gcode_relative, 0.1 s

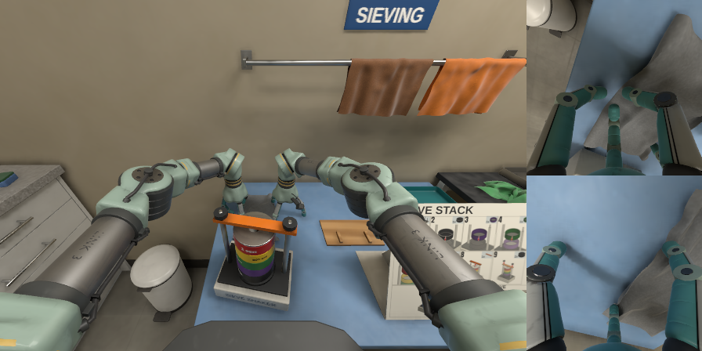R 641 -80 813, 0 0 -100, 5 100 0, 142, tips 0 -81 147, 70 40 147, -71 41 146. L 645 104 813, 1 -1 -100, 85 -53 1, 24, tips 0 21 145, 18 -10 145, -16 -9 145. Base. Head 0 36. Camera 114 0 1385, 81 0 -59, 0 -100 0

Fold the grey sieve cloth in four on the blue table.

T1 G91 G1 X0.0 Y0.3 Z0.0
T1 M100 (index) -0.9 0.3 0.9
T2 G91 G1 X0.0 Y0.0 Z0.0 A0.0 B0.0 C0.0 S29.0
